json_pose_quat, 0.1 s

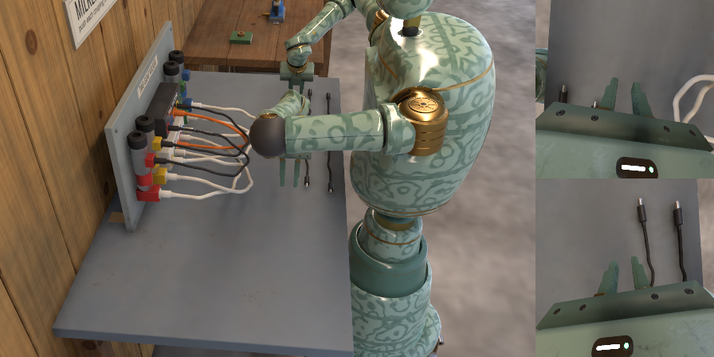R 310 -440 67, -2 -36 -93, -100 2 1, 24. L 325 61 64, 1 37 -93, 100 -3 0, 25. Base. Camera 339 1166 983, 3 -77 -64, -100 -5 1
{"right": {"position": [0.310, -0.440, 0.067], "rotation": [0.136, 0.687, -0.703, 0.126], "gripper": 0.024}, "left": {"position": [0.325, 0.061, 0.064], "rotation": [0.131, -0.704, -0.685, -0.132], "gripper": 0.025}, "base": [0.000, 0.000, 0.000]}

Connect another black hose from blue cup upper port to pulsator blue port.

{"right": {"position": [0.309, -0.441, 0.060], "rotation": [0.133, 0.685, -0.705, 0.127]}, "left": {"position": [0.324, 0.060, 0.057], "rotation": [0.127, -0.702, -0.688, -0.131]}}
